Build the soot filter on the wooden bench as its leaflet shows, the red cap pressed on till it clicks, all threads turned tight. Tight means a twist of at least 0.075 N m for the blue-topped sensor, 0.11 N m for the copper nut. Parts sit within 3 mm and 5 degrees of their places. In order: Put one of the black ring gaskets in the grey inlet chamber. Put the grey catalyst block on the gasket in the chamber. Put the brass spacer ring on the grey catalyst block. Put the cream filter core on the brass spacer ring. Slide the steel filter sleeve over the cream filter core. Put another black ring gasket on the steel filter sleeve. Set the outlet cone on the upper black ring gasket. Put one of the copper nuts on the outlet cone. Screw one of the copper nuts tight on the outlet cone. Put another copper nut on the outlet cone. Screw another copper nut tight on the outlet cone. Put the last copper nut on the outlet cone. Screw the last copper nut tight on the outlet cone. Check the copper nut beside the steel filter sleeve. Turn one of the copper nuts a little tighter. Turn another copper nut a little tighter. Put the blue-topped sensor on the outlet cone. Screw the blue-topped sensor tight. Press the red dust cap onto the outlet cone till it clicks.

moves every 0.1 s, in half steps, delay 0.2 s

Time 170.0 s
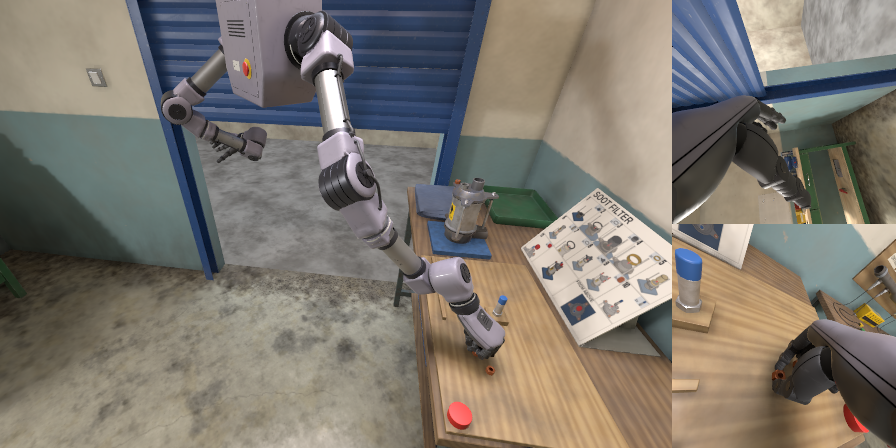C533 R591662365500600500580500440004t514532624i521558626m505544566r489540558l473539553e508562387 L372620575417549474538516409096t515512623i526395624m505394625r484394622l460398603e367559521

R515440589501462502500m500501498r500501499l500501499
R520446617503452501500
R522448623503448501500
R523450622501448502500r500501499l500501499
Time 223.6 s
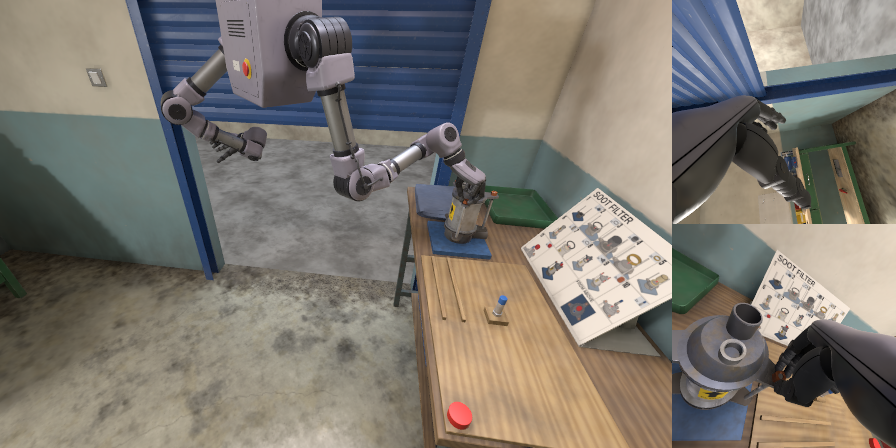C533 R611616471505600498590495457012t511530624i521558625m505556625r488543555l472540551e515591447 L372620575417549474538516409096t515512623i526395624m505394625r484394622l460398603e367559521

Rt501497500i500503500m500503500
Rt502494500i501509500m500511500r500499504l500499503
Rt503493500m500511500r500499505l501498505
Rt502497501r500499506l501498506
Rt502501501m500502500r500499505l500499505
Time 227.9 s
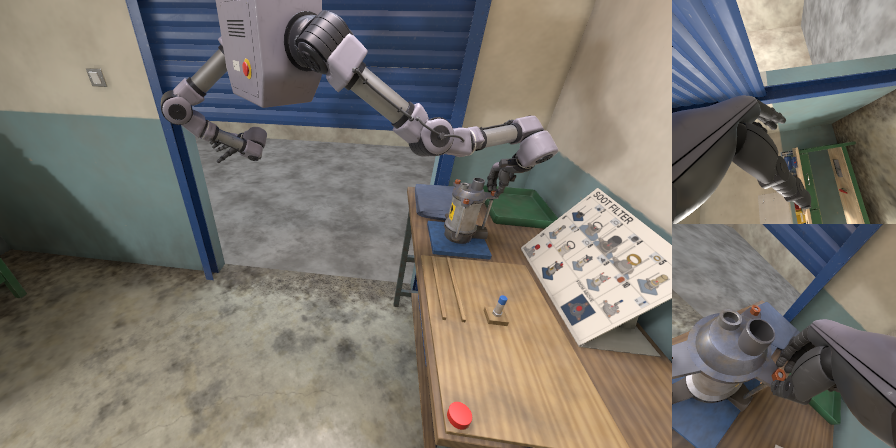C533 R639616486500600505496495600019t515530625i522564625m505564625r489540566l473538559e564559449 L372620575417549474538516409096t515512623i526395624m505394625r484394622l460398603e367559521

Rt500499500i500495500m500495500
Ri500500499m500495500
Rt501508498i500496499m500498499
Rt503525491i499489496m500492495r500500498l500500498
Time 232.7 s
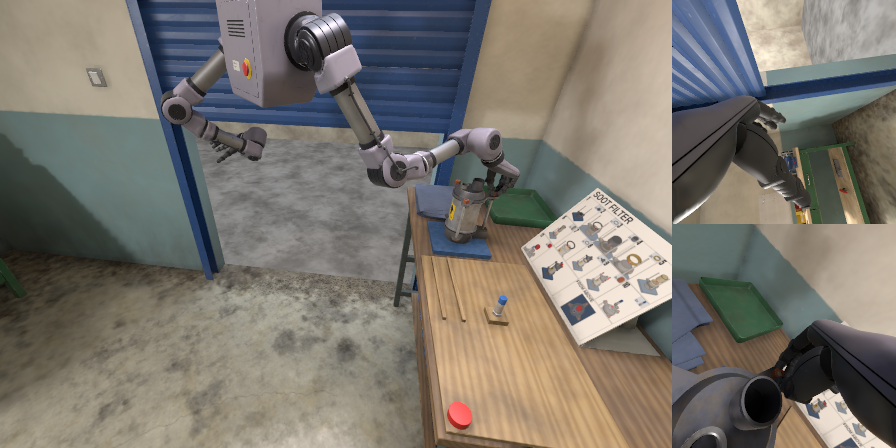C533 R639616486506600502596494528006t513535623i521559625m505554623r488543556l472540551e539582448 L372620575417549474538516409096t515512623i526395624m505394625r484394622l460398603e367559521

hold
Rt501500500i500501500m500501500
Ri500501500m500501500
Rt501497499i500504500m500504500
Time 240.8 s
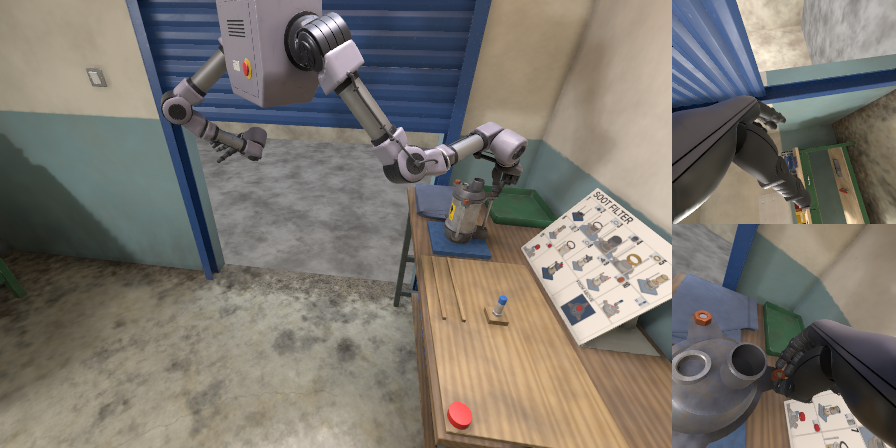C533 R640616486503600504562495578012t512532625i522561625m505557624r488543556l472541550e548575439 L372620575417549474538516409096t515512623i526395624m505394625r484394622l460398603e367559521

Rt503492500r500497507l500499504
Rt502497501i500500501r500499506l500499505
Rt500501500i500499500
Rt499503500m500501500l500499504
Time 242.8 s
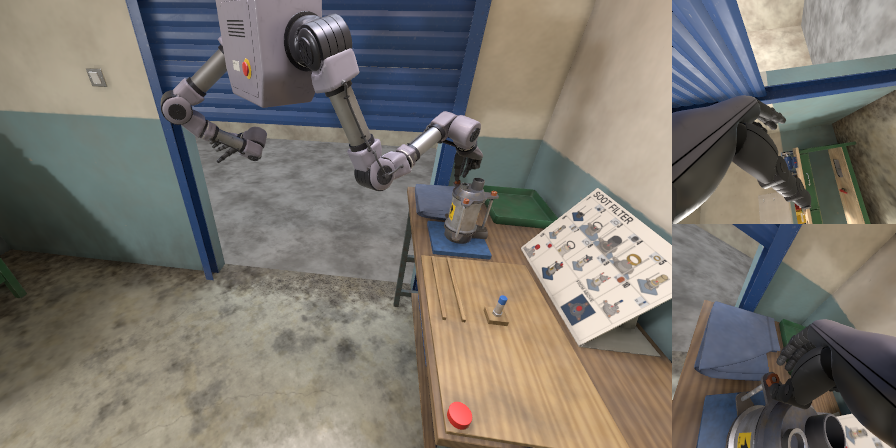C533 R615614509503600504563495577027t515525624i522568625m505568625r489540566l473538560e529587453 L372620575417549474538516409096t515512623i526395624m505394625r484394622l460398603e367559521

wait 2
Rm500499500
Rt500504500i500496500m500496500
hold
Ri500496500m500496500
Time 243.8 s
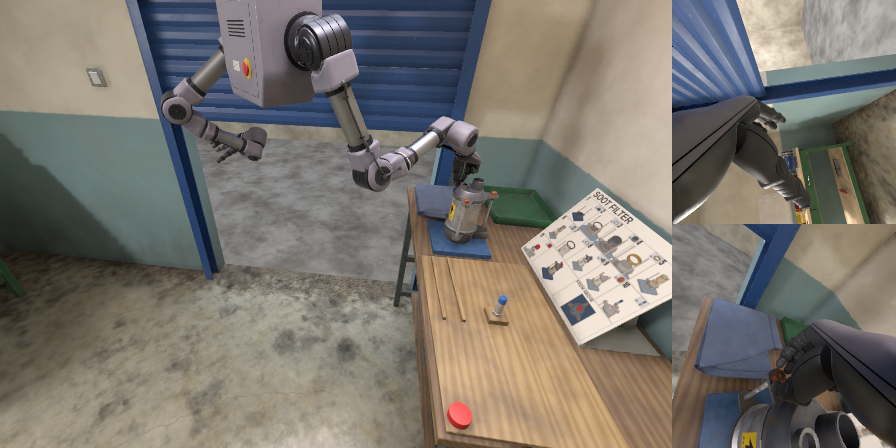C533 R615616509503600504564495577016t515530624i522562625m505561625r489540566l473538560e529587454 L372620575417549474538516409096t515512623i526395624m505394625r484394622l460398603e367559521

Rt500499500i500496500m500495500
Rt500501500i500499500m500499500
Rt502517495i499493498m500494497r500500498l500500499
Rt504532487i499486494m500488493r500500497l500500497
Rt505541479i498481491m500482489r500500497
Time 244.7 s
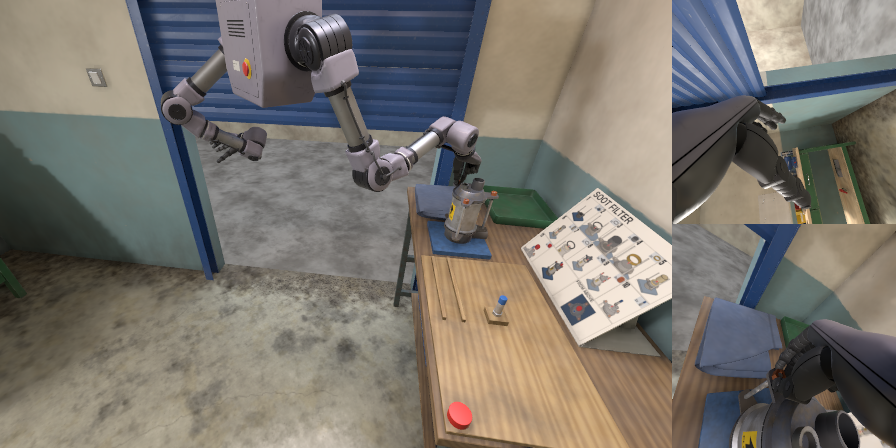C533 R615616508503600504564495577008t515534624i521559625m505556624r489540562l473538557e529587453 L372620575417549474538516409096t515512623i526395624m505394625r484394622l460398603e367559521

R501500502500502500500r500501497l500500498
R501500502500514500500
R501500502500528500500t508538481r500501498l500501498
R502500503500536500500
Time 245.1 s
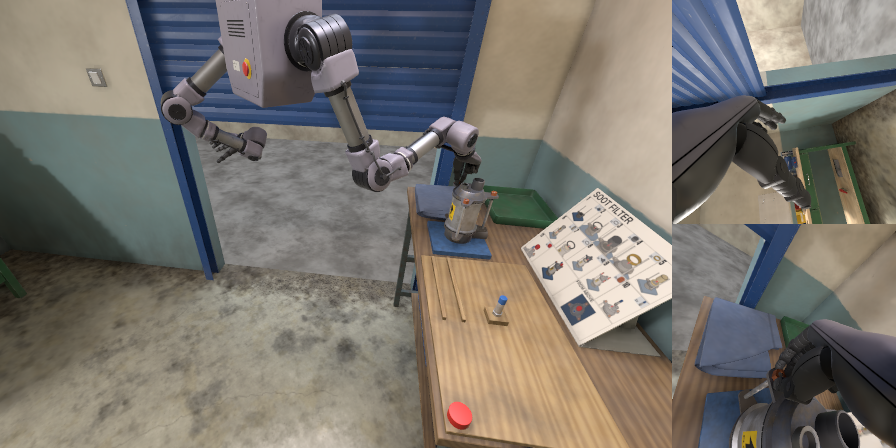C533 R615616508503600504565495576007t513534623i521559625m505555624r488541558l473538554e528587454 L372620575417549474538516409096t515512623i526395624m505394625r484394622l460398603e367559521

R502498503500538500500
R502498503500540500500t509538480r500501499l500501498
R502500503499540498500
R502498503499538498500
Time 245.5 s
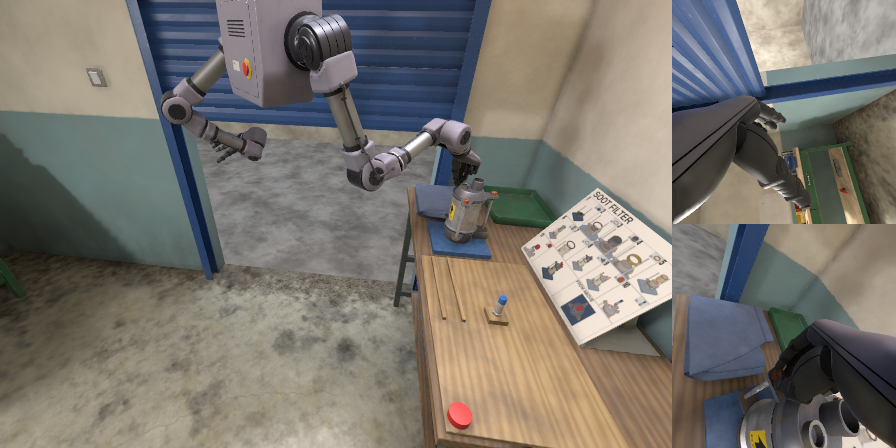C533 R615616508504600503582495557007t512534623i521558625m505555624r488541557l473539552e523589460 L372620575417549474538516409096t515512623i526395624m505394625r484394622l460398603e367559521

R502498503502538499500
R502498503502540499500
R504498502500538500500
R504498502500534500500
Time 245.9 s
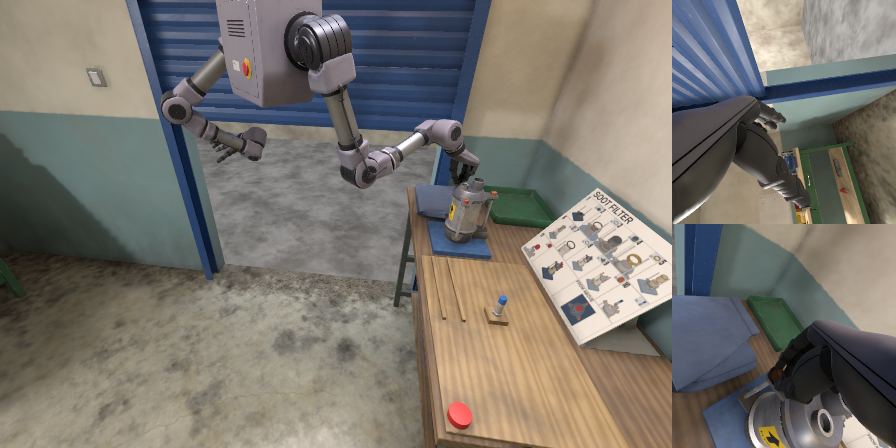C533 R615616508505600502594495533007t512534623i521558625m505555624r488542556l472540551e519589466 L372620575417549474538516409096t515512623i526395624m505394625r484394622l460398603e367559521

R504498502499530498500
R504498502499528498500t510538480i498479491m500484491r500501499l500501500
R504498502500528500500
R504498502502528499500
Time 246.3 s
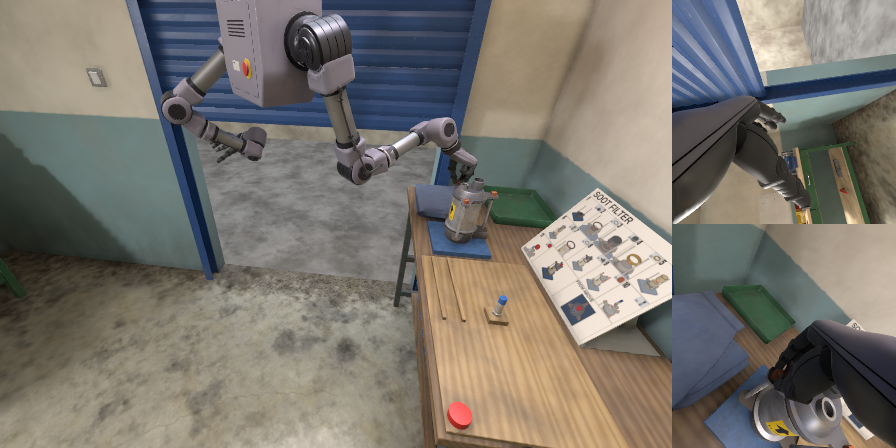C533 R615616508505600500599495511007t512534623i521558625m505555624r488542556l472540551e518588472 L372620575417549474538516409096t515512623i526395624m505394625r484394622l460398603e367559521

R504498502502526499500
R504498502500526500500
R504500502500526500500
R504500502499528498500
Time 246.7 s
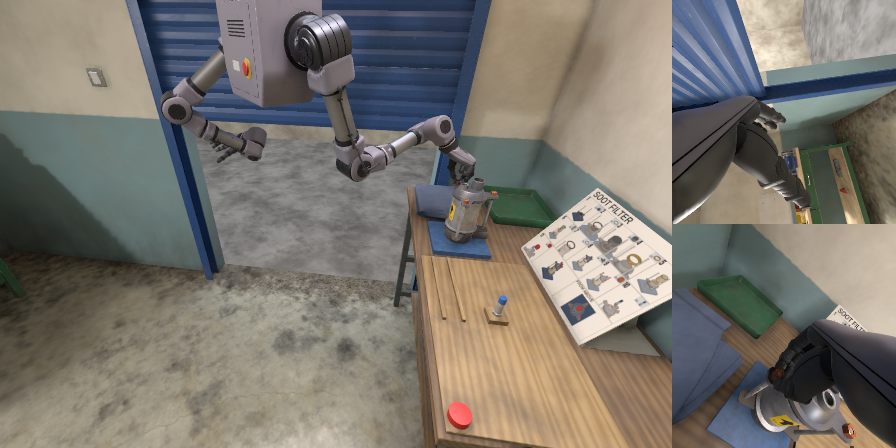C533 R615616508505600500600495492007t513534624i521558625m505554624r488543555l472540551e517587476 L372620575417549474538516409096t515512623i526395624m505394625r484394622l460398603e367559521

R504498502499528498500
R504498502500528500500t510539480i498479490m500485492
R506498501502526499500
R506500501502526499500
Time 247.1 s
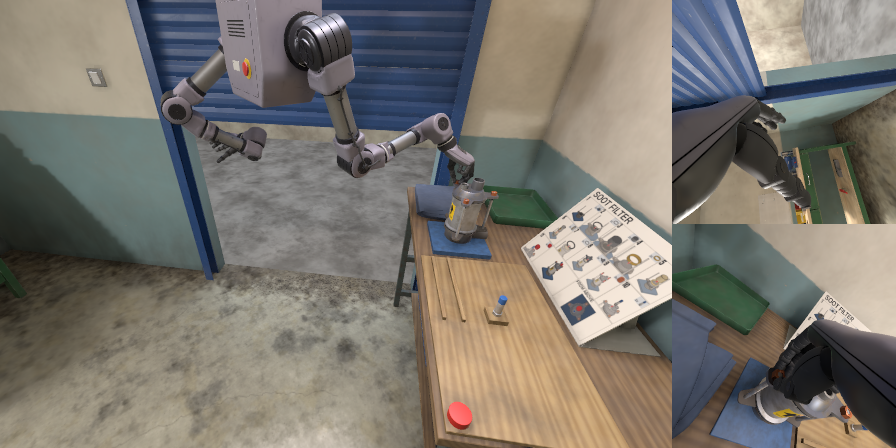C533 R615616508505600498597495475007t513534624i521558625m505554624r488543555l472540551e518586479 L372620575417549474538516409096t515512623i526395624m505394625r484394622l460398603e367559521

R504500502500526500500
R504500502500526500500
R506500501500526500500
R506498501499518498500
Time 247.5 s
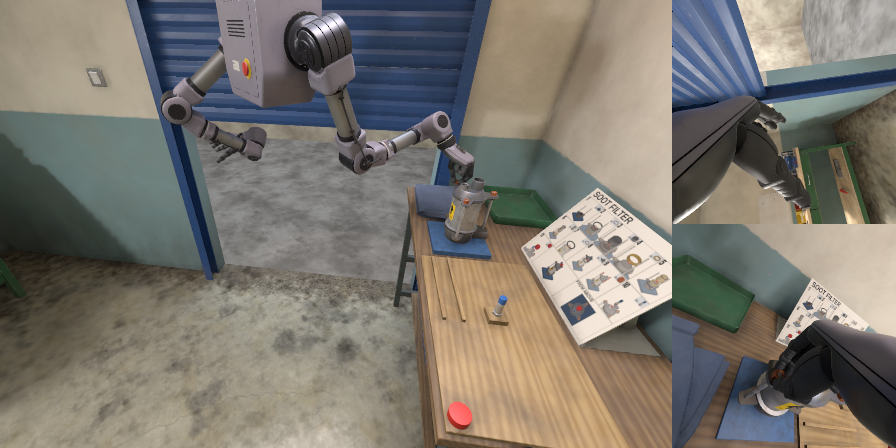C533 R615616508504600498590495456007t514534624i521558625m505554624r488543555l472540551e520584483 L372620575417549474538516409096t515512623i526395624m505394625r484394622l460398603e367559521

hold
Rt511539479m500486492
R506500501502500499500
hold
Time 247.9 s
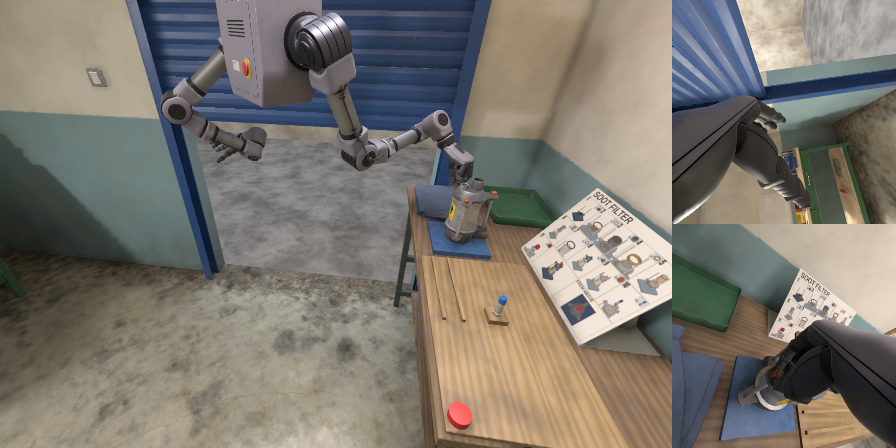C533 R615616508504600497585495448007t514534624i521558625m505554624r488543555l472540551e521583484 L372620575417549474538516409096t515512623i526395624m505394625r484394622l460398603e367559521

hold
R503500501500500500500
hold
hold
hold
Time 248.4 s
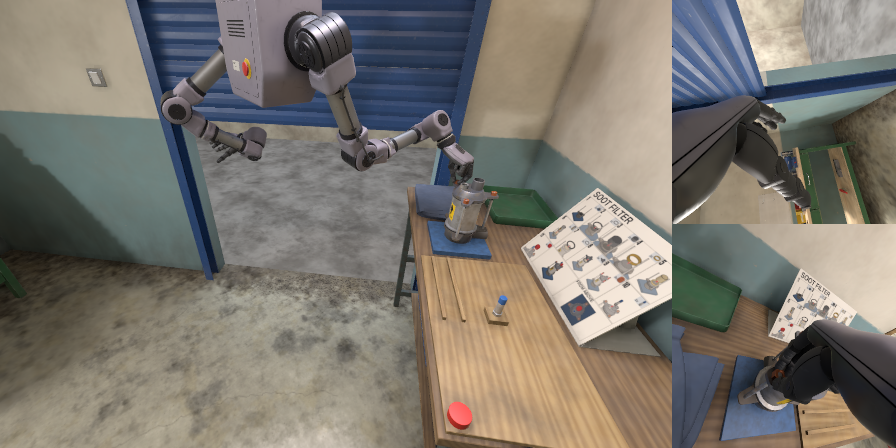C533 R615616508504600497585495448007t514534624i521558625m505554624r488543555l472540551e521583484 L372620575417549474538516409096t515512623i526395624m505394625r484394622l460398603e367559521

R500500500500500500500
hold
hold
R503500501i498477489
R500500500500500500500
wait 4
Rt505523491i499487495m500493496
Rt500502500i500499500m500499500
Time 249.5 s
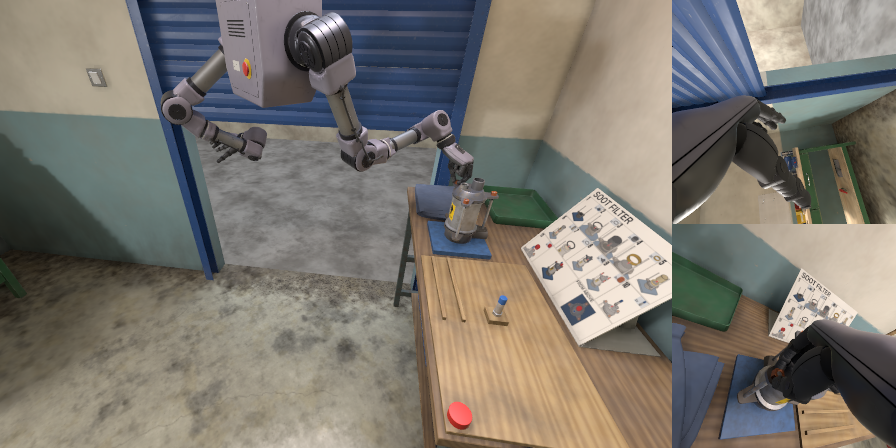C533 R615616508504600497586495449006t516534624i521559625m505553624r488543555l472540551e521584484 L372620575417549474538516409096t515512623i526395624m505394625r484394622l460398603e367559521

Rt500499500i500501500m500501500
Rm500501500
Rt500500499
Ri500501500m500501500
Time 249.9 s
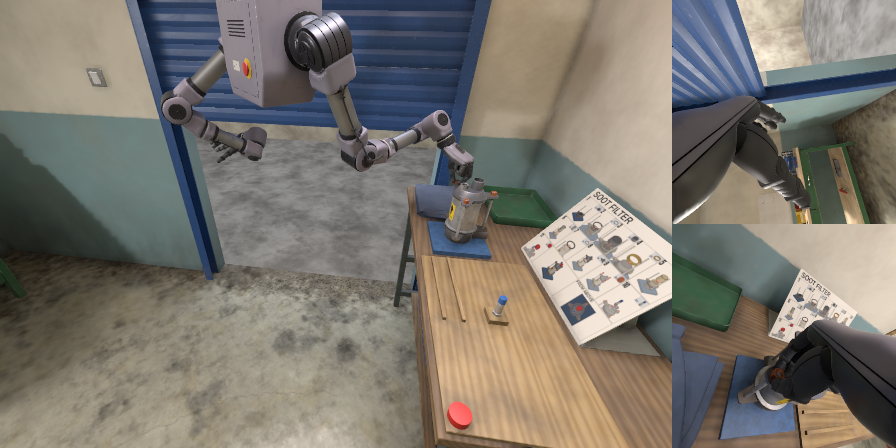C533 R615616508504600497586495448011t515532624i522561626m505554624r488543555l472540551e521584484 L372620575417549474538516409096t515512623i526395624m505394625r484394622l460398603e367559521

Rt500496500i500504500m500505500
Rt500493500i501509499m500513500r500498504l500498504
Rt500493501i501507500m500515501r500497506l501497505
Rt500497501i500503500m500509501r500498508l501498506
Rm500502501l500499505
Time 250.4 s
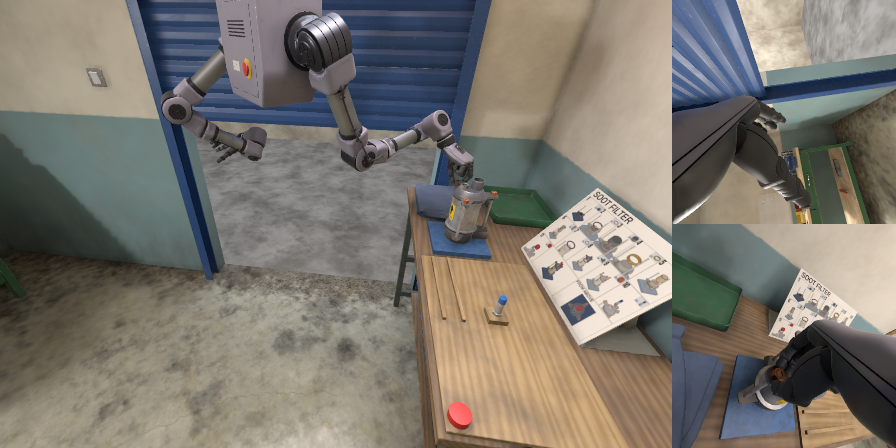C533 R615616508504600497585495448019t515528624i522565625m505560624r488543556l472540552e521584484 L372620575417549474538516409096t515512623i526395624m505394625r484394622l460398603e367559521

Rt500501500r500500504
Rl500500502
Rr500500502
hold
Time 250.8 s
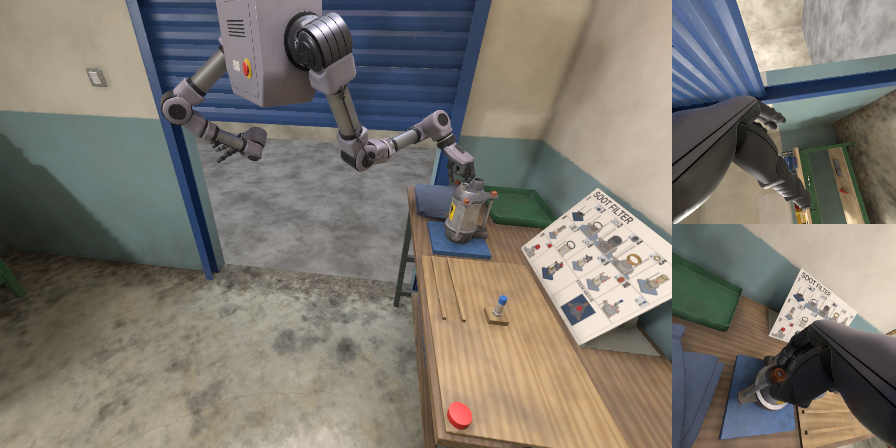C533 R615616508504600497585495448027t515526624i522568625m505568626r489540566l473538559e521584484 L372620575417549474538516409096t515512623i526395624m505394625r484394622l460398603e367559521

hold
R503498501502474499500
R504498502502446499500
R503500501500430500500
R501498502499426498500
R500498500499420498500
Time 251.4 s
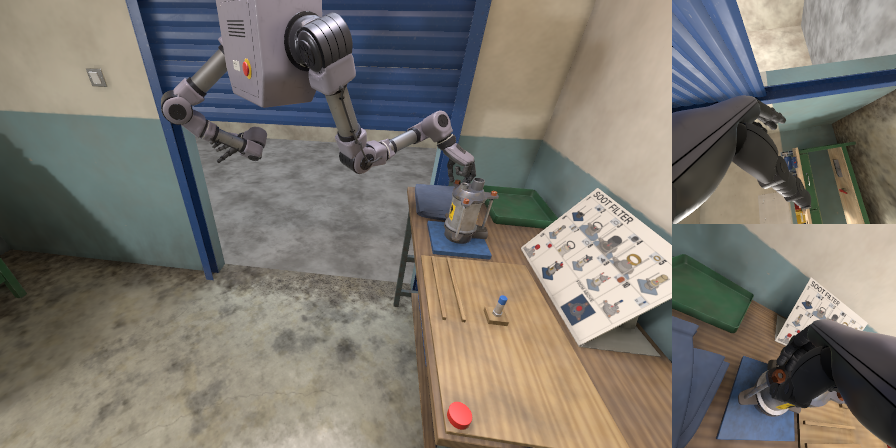C533 R615616508505600498593495465027t515526624i522568625m505568626r489540566l473538559e519585481 L372620575417549474538516409096t515512623i526395624m505394625r484394622l460398603e367559521

R497500499500422500500
R499500498501422502500
R500500500503422501500
R502500499503426501500
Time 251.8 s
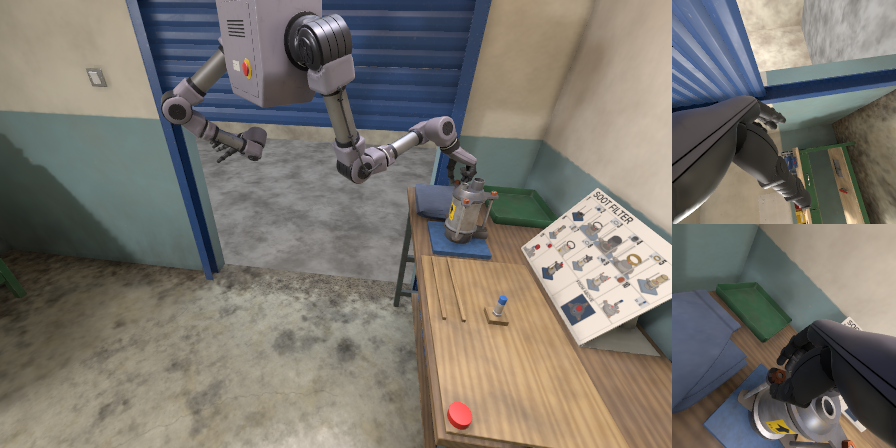C533 R615616509505600500598495518027t515526624i522568625m505568626r489540566l473538559e518589470 L372620575417549474538516409096t515512623i526395624m505394625r484394622l460398603e367559521

R500500500502440499500
R500500500500462500500
hold
hold
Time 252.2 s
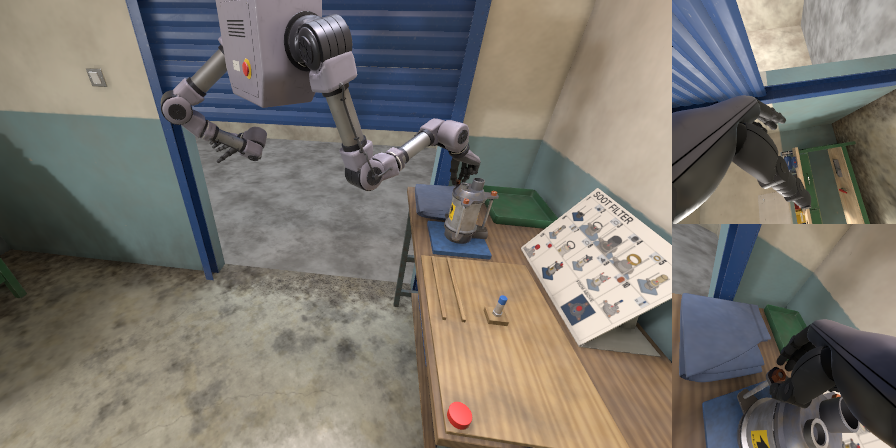C533 R615616509505600503576495565028t515525624i522568625m505568626r489540566l473538559e525588457 L372620575417549474538516409096t515512623i526395624m505394625r484394622l460398603e367559521

hold
Ri500499500m500498500
Ri500495500m500495500
Rm500494500
Ri500495500m500494500
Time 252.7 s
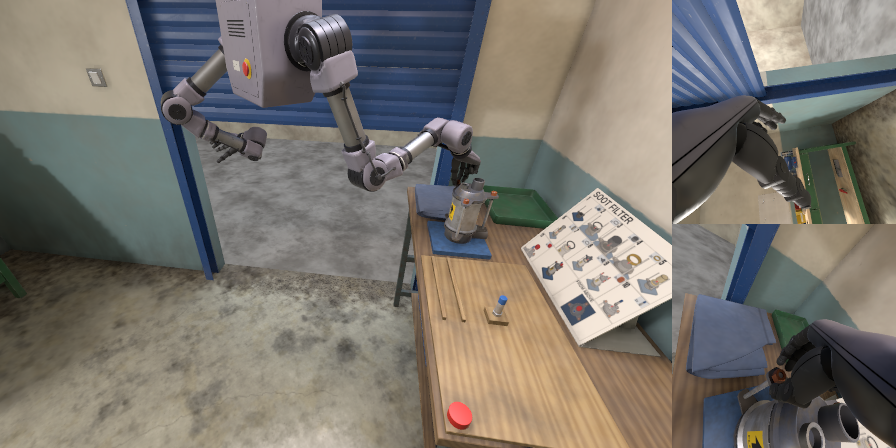C533 R615616509504600503574495567026t515525624i522567625m505566626r489540566l473538559e526588456 L372620575417549474538516409096t515512623i526395624m505394625r484394622l460398603e367559521

Ri500495500m500494500
Ri500495500m500494500
Ri500495500m500494500
Rt500505499i500498499m500498498
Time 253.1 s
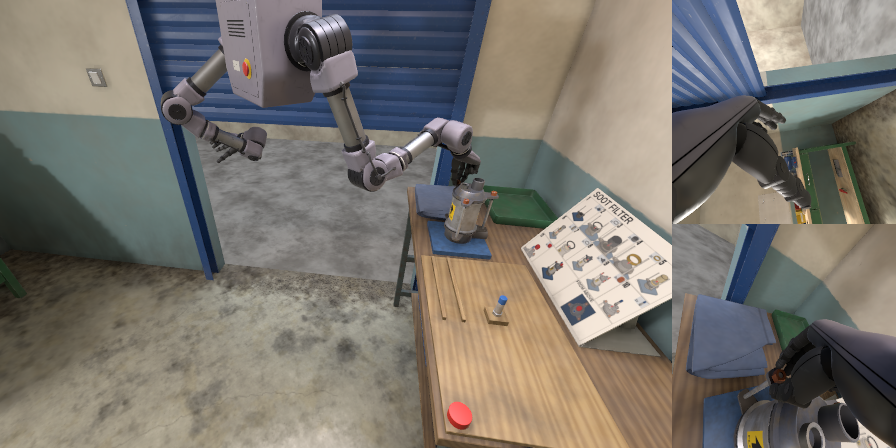C533 R615616509504600503574495567019t515525624i522560626m505558626r489540566l473538559e526588456 L372620575417549474538516409096t515512623i526395624m505394625r484394622l460398603e367559521

Rt501518496i499493497m500493496r500500498l500500499
Rt503530489i499486494m500487492r500500497l500500497
Rt504536482i498480491m500482489
Rt503527488i499484493m500486492r500500497
Rt502523491i499484494m500487494r500500497l500500498
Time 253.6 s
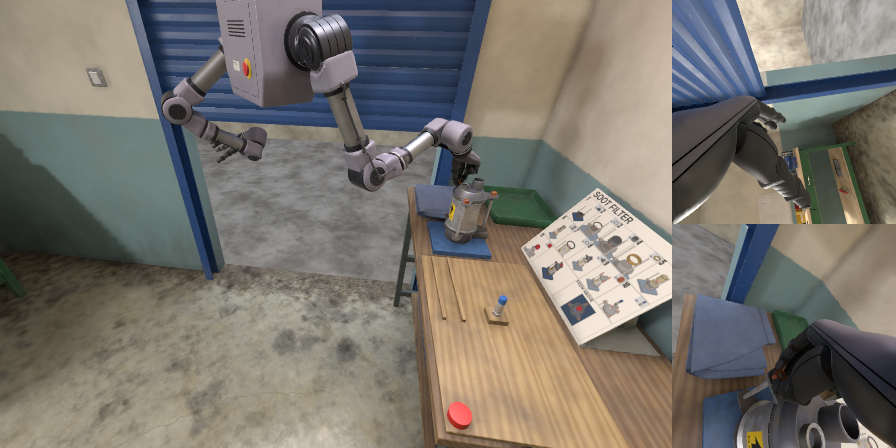C533 R615616509504600503574495567010t515533623i522559625m505556624r489540564l473538558e526588456 L372620575417549474538516409096t515512623i526395624m505394625r484394622l460398603e367559521

Rl500500498
Rr500500497l500500498
Rl500501498
hold
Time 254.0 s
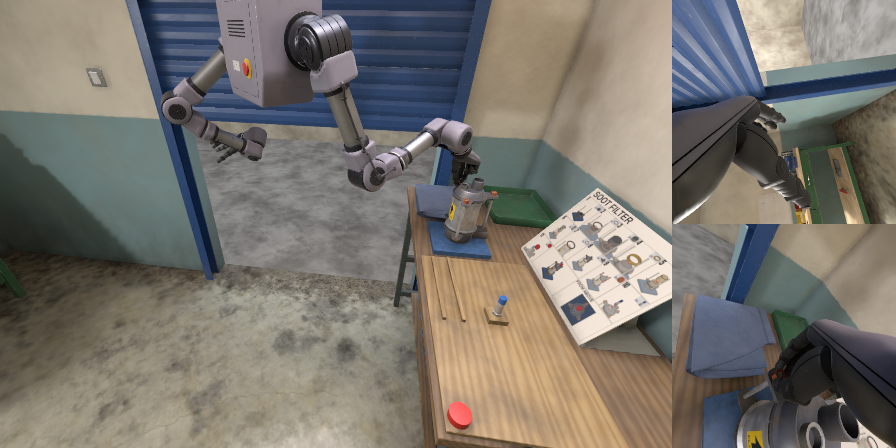C533 R615616508504600503574495567009t516533623i522559625m505555625r489540561l473538555e526588456 L372620575417549474538516409096t515512623i526395624m505394625r484394622l460398603e367559521

R500500500501502502500t502524490r500501497l500501498
R500500500501514502500
R500500500500530500500
R499500503500538500500r500501499l500501499
